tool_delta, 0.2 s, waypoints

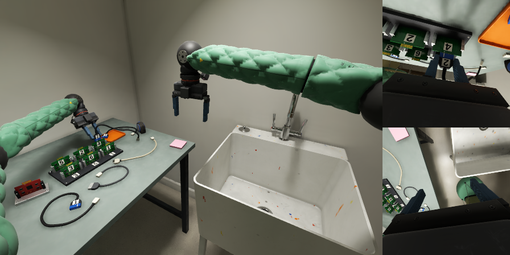R -3 258 621, 0 100 0, 89 0 -46, 110. L -513 467 839, 52 79 -31, 51 0 86, 34. Head 27 26. Camera 558, 0 45 90, 100 0 0

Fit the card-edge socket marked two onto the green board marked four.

R501499501 L506500510500502501490 E501500
